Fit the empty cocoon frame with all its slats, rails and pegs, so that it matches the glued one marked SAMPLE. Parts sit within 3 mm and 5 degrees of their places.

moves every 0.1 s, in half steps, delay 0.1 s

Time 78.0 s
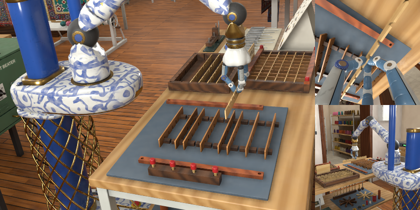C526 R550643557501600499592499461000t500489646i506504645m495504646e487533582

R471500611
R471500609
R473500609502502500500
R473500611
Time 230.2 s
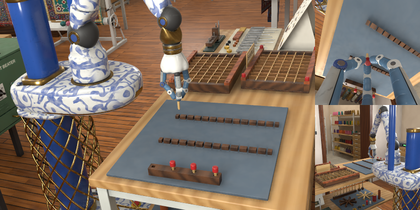C526 R501636543500600499591499460009t500488646i512507646m490505646e455512574

R529500608
R527500608
R523498608i482489488m519491488
R518500611
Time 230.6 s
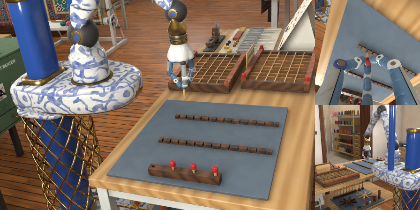C526 R507636566500600499591499460009t500488646i512507646m490505646e456511583

R512500609
R506500610
R498500611
R483500610
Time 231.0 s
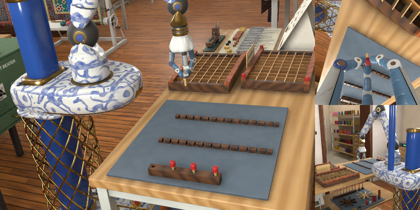C526 R509636589500600499591499460009t500488645i512507646m490506646e456510591

R471500609
R463500604
R458504600
R460510592504500500500
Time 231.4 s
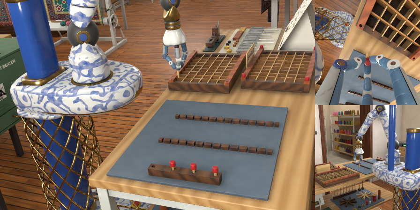C526 R501636614500600499592499460009t500488645i512507646m490506646e452509600

R465516577
R473526557e511508531
R483532536
R493524517t500510495i488492493m513494493
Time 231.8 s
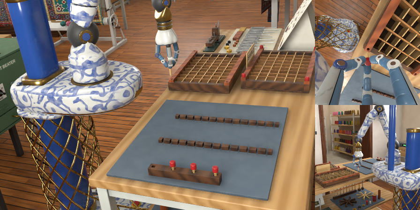C526 R496641626500600500591499460009t500488645i512507646m490506646e453510605

R498508504i487491492m514493492
Ri487492492m513494492
hold
Rm513494493
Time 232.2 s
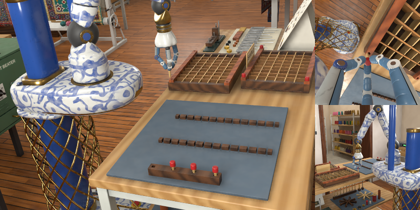C526 R495643628500600500591500459010t500487646i512507646m490506646e455511607

R502502496504500500500
R505504494506500497500
R507504493508500497500
R505504494508500497500
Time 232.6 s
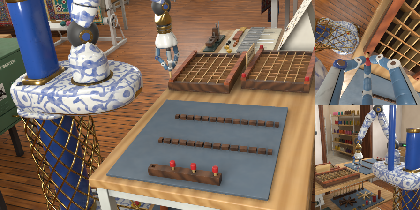C526 R496643627501600503591500459010t500487646i512507646m489506646e455511606

R502508496
R500512498502500500500
R498514502
R496512502
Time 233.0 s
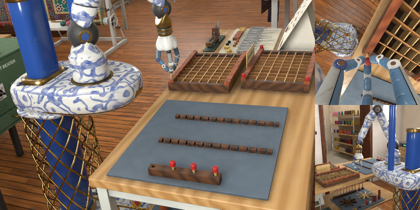C526 R496646626502600506591501459010t500487646i512507646m489506646e458512605

R494508503
R494508503
R496510502
R498512500
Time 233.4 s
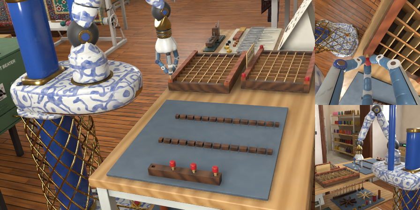C526 R495648627502600506591500459010t500487646i512507646m489506646e459513606

R500508500
R500504500
hold
hold
R500508498
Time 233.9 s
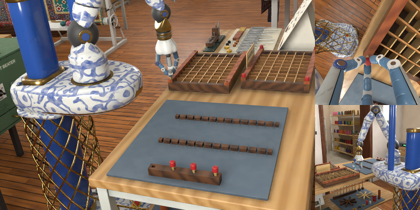C526 R495649627502600506591501459010t500487646i512507646m489506646e460513606

R500518500
R500522500
R500520500
R500512500
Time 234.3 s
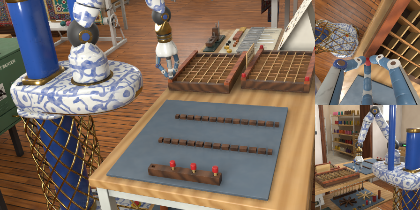C526 R495652627502600506591501459010t500487646i512507646m489506646e463515607

hold
Rt500512494i485491491m515492492
Rt500513493i483490489m517491490
Rt500511495i486492492m514493493
Rt500504499i495497498m505498498
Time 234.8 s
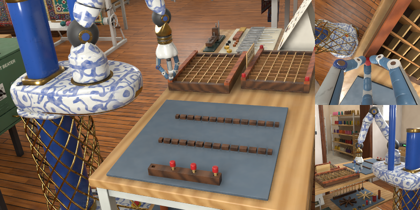C526 R495653627502600506591500459009t500488646i512507646m490506646e464516608

Rt500499500i501500500m499500500
Rt500499500i501501500m499501500
Rt500498499i501501499m498501500
Rt500498499i501501499m497502500
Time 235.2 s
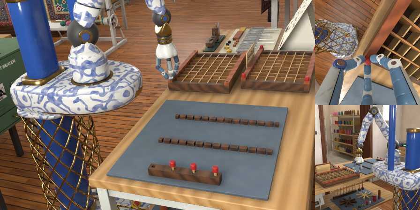C526 R495653627502600506591500459012t500486646i514507646m489506645e464516608

Rt500494500i505503500m492504501
Ri505504501m490506502
Rt500495501i505504501m489506503
Ri504503501
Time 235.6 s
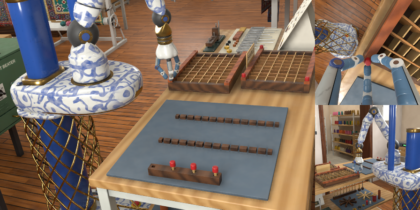C526 R495653627502600506591500459021t500480646i517509646m486508644e464516608

Ri505503501m498501500
Ri504503502m502499500
Ri504503502
hold
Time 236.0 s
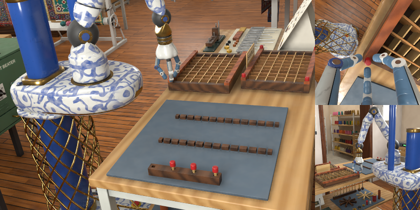C526 R495653627502600506591500459029t500478647i520511646m479512647e464516608

hold
R507474489
R518450476
R536446451i499500500
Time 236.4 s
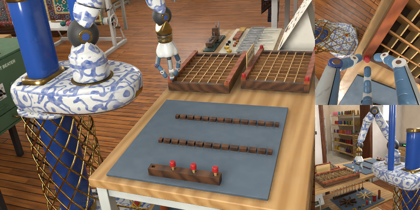C526 R496650626502600506591500459030t500478647i522513647m481511647e463515607

R552462429i497498499
R561478412498500502500
R558490403
R543498396496500500500
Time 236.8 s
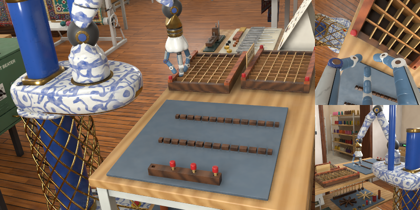C526 R507643610501600506591501460029t500478647i520512647m481511647e460512598

R529500389
R514500384
R508498383498500500500
R504500383496500500500
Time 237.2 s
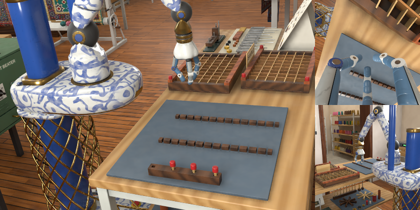C526 R512643587501600505591501460028t500478647i520511646m481511647e463514588

R500500384
R496500384
R496498384
R494500384496500500500
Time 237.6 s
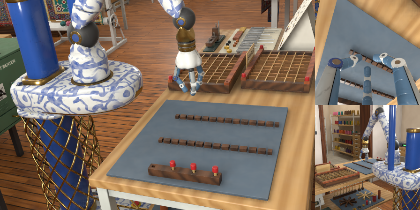C526 R512643559501600504592501460028t500478647i520511646m481511647e463516575

R492500384
R492500386
R490498384
R490498384496502502500
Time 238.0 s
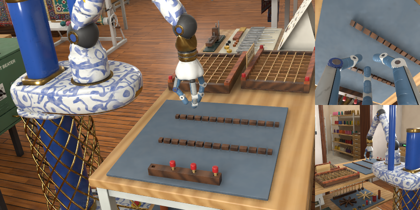C526 R511643535501600504592500460028t500478647i520511646m481511647e464520564

R490498384
R490500384
R488500383
R488500385496500500500
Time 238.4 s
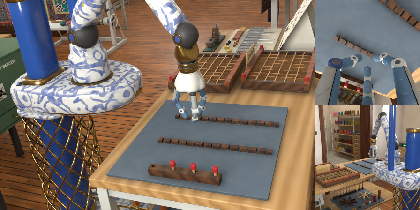C526 R508643511500600503591501459028t500478647i520511646m481511647e464526553

R488498387
R488500385
R488502385
R489506393496500500500
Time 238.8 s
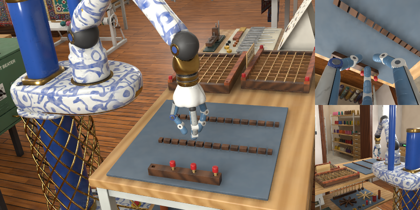C526 R506643486500600502591501459028t500478647i520511646m481511647e464536541

R490512409
R494524432
R496532454
R500522478
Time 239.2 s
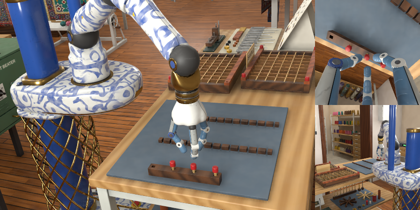C526 R504648471499600501591501459028t500478647i520511646m481511647e465547532

hold
hold
R500500502
R500502500
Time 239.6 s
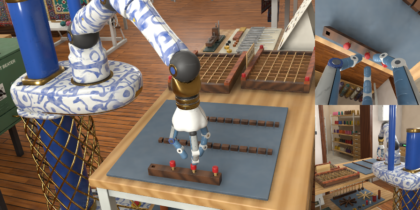C526 R504649470500600500591500459028t500478647i520511646m481511647e465548531

R502514500
R502528502
R502532502
R500528502
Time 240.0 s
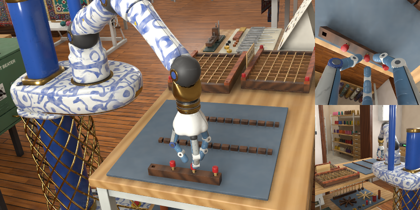C526 R504653471500600500591500459028t500478647i520511646m481511647e466550531

R500518500
R500506500
hold
Rt500503500i498499500m503498500
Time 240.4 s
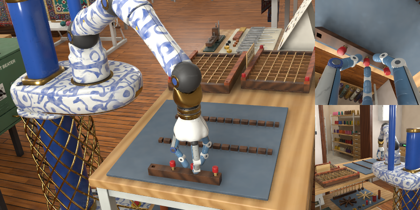C526 R504656471500600500591500459028t500478647i520511646m481511647e466551530

Rt500505500i496498500m505497500
Rt500505500i496498500
Rt500505500i496498500m505497500
Rt500505500i496497500m505497500
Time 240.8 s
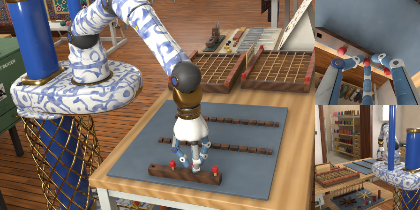C526 R504656471500600500591500459019t500483647i516510647m485508647e466551530

Rt500505500i496497500m505497500
Rt500505500i496497500m505497500
Rt500501500i499500500m502499499
Rt500507496i492495495m510494494
Rt500513493i484491490m517490489
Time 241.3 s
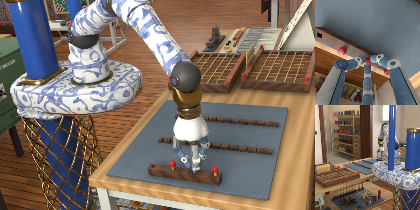C526 R504655471500600500591500459012t500487648i513508647m488507648e466551530

Rt500517490i480488486m522487485
hold
Rt500511494i487493492m515491490
Rm515491491
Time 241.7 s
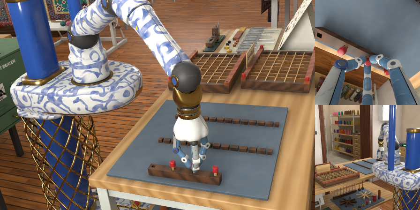C526 R504656471500600500591500459009t500488646i512507646m489506647e466551530

hold
R500496500
R500476500
R500452502
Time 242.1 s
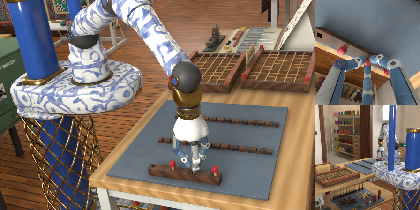C526 R504655471500600500591500459010t500488646i512507646m489506647e466551530

R501432514
R503424530
R505434558t500512494i486492492m516491490
R507452586500500500500t500513493i484491490m518490488
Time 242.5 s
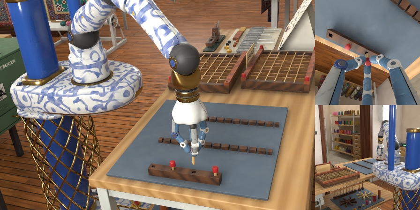C526 R505643473500600500591500459010t500488646i512507646m489506647e464543535

R511474605t500515492i482490489m520489487
R512488615i481489488m520488486
R512496617
R514500617
